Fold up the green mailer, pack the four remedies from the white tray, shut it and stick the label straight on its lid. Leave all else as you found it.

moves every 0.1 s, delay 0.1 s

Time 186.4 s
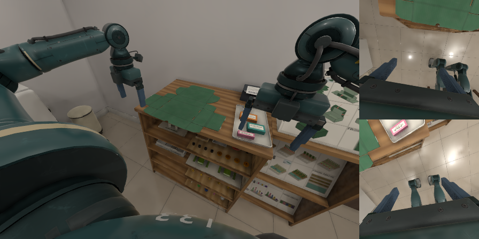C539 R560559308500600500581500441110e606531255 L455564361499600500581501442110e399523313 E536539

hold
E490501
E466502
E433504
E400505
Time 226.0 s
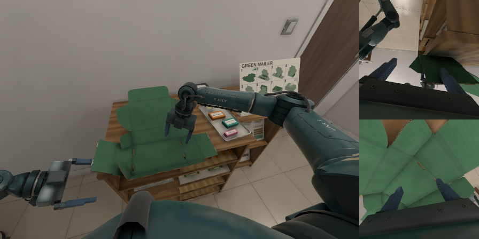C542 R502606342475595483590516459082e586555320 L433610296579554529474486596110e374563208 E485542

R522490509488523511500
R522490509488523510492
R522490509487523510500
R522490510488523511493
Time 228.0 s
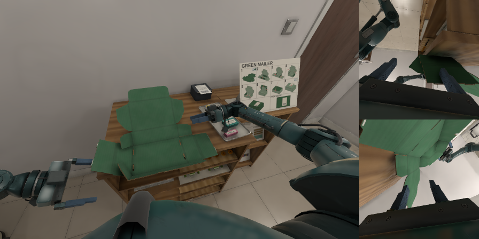C542 R517599364401512488504448415053e600574303 L433610296579554529474486596110e374563208 E485542

R489503519487508509500
R482504522491506506500
R486503515 L500500500
hold
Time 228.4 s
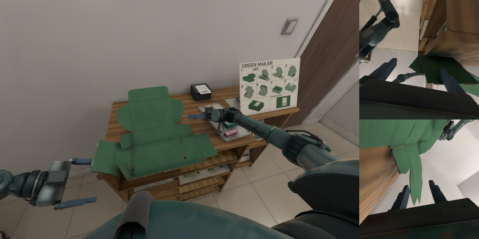C542 R512600371400498498502434425050e591579306 L433610296579554529474486596110e374563208 E485542

hold
R500500500
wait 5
L500500499
hold
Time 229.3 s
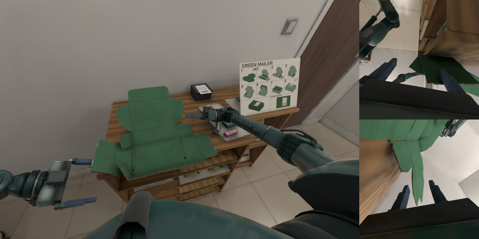C542 R511600372400499499502434425050e591579306 L433610296579554529474486596110e374563208 E485542

hold
hold
R487502502498498499497
R474503503497495499500
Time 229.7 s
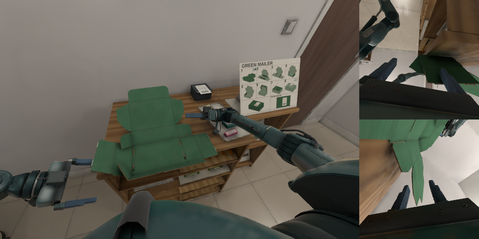C542 R510601373400499498502433426047e589579307 L433610296579554529474486596110e373563208 E485542

R468503503497494498500
R470503504496494498500
R470503504496494498500
R471503504497494498483
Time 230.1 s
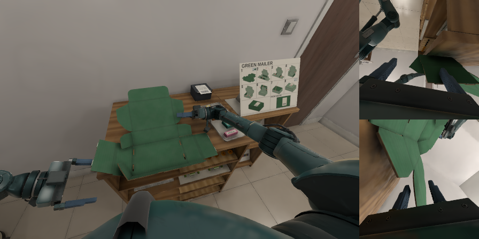C542 R496602374401501488508429430047e575578314 L433610296579554529474486596110e373563208 E485542

R483503503498494500500
R496501502499494502477
R501500502500495502500
R500499500501496502479
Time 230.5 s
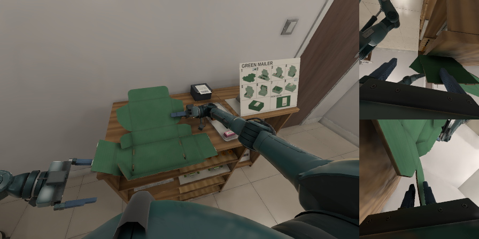C542 R492603375402499480515427433015e559575318 L433610296579554529474486596110e373563208 E485542

R500499498502497502500
R501498497503499501500
R501498498505499500500
R502498497506499500500
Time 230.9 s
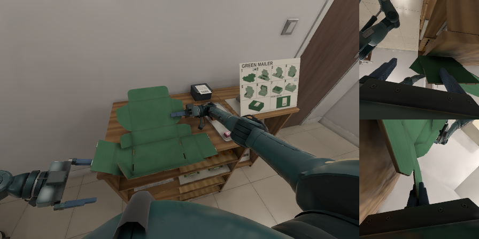C542 R492602374403498477518431430003e558574319 L433610296579554529474486596110e373563208 E485542

R501497495510499501500
R502496492514499502500
R503495490517499502500
R503495490517498502500 L501499502
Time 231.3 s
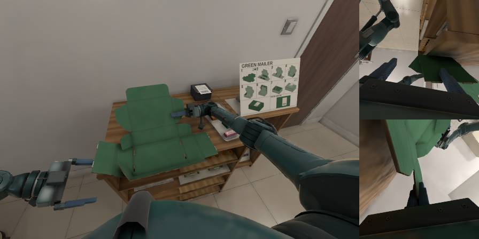C542 R493599371403498476521445419003e567576317 L433610296579554529474486596110e373563208 E485542

R503496490518498502500 L507494510503498501500
R503498490517499502500e520500496 L515489518508495502500
R503498489517500503500 L527487517513491500500
R503499489517500503500 L535488510516489498500
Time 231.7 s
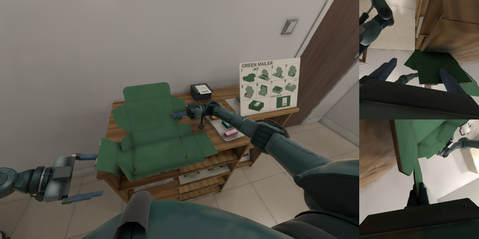C542 R494597368403499475524464410003e573576315 L437606301576553537470478593110e374565209 E485542

R503498489517500503500 L537491506516490497500
R503498489517500502500 L533495505515491497500
R503498490517500502500 L526499505513492498500
R503497491517500502500 L519501505511494499500
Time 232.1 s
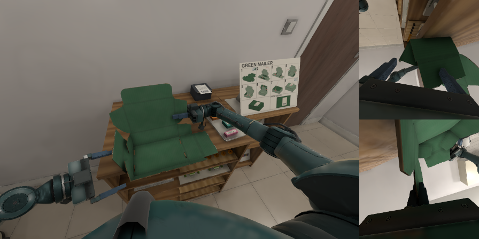C542 R495594363403499475525490404003e581578312 L453604304570537561455457578110e376570207 E485542

R502499495511500501500 L509500515508497500500
L500500525505499502500
R500502501502501499500 L496500530502500503500
L496499529499501504500
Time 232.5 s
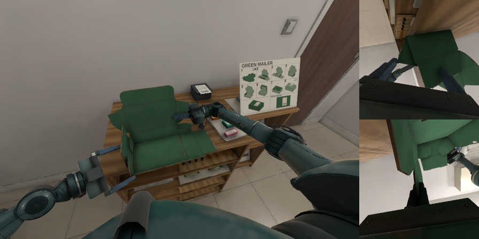C542 R496593361403499475525500403003e583578311 L455604312568533566453450573110e379576210 E485542

L497499525498501505500
L500499520498502507500
L505500514497503509500
L509501509495504510500
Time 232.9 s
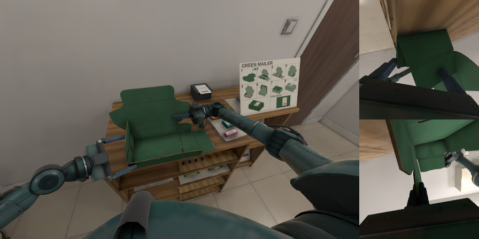C542 R496593362403499476524501403003e584579310 L454603321566541563460449576110e381580220 E485542

L513502506495504511500
L514502505496504511492
L513504503495504511500
L512506501493503511480
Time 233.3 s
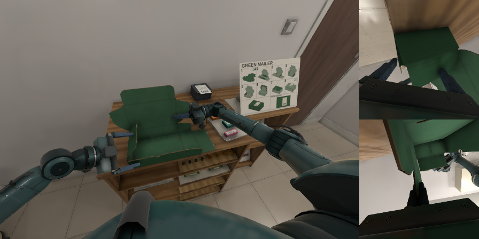C542 R496593362403499475525501403003e584579310 L459604324561558555474449582103e384583232 E485542

L510507499490500510500
L509509497488496509484
L506511496489495509500
L503512497490495509494
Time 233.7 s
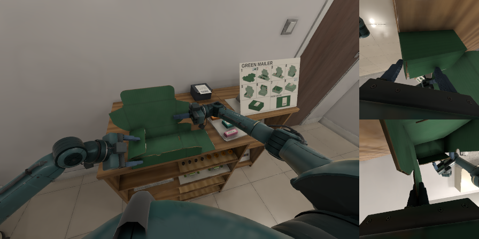C542 R496593362403499475525501403003e583579311 L462607323549573547477458588079e387584242 E485542

L501513497490496509500
L499514497491496510515
L498512497493499511500
L497511497496502513528
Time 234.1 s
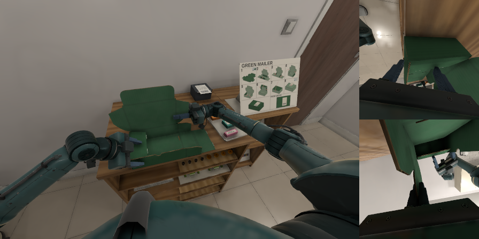C542 R496593362403499475525501403003e583578311 L462610323537583542477464591080e390584247 E485542

L494511495499508516500
L490511493501514518516
L487510494503519521500e495487508
L484510497504522522495
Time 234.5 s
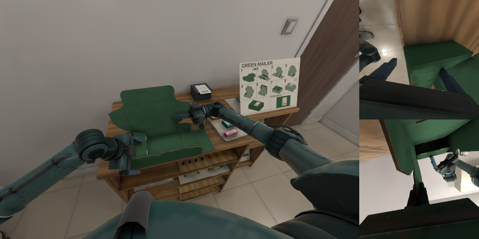C542 R496593362403499475525501403003e583579311 L460613321522589539500460592110e391582253 E485542

L484508501504524521500
L483506505505525520486
L484503511506525520500
L484502516506525520482
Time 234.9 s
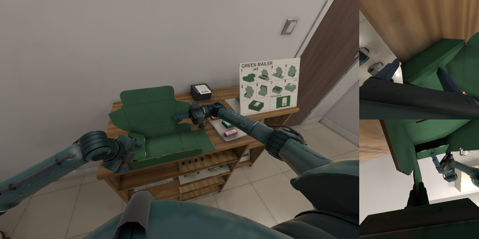C542 R496593361403499475525501403003e583579311 L452615324506590542549460577092e389576256 E485542

L485500520508525519500
L486498523510525519482e495485506
L488495524510524520500
L491493524510523522483
